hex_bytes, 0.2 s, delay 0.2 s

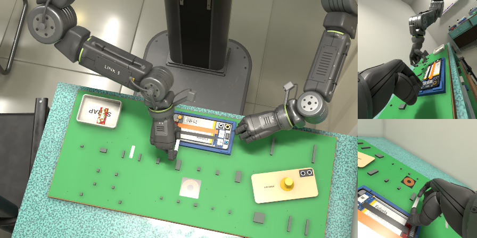R -49 1407 420, 27 96 -5, -18 0 -98, 18, tips 14 18 91, 15 59 92, 6 37 56, -8 35 50, -18 34 45. L 113 1398 458, -51 86 -5, 82 50 26, 0, tips 17 -37 67, 14 -40 104, 5 -36 63, -8 -34 55, -19 -33 50. Base. Camera 1462, -3 94 33, 100 3 0

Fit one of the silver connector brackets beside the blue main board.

96172E886800800800D28800800800800800800800800800800800800800800800800800800800800800FFF800800800800800800800800800800800800800800800800800800
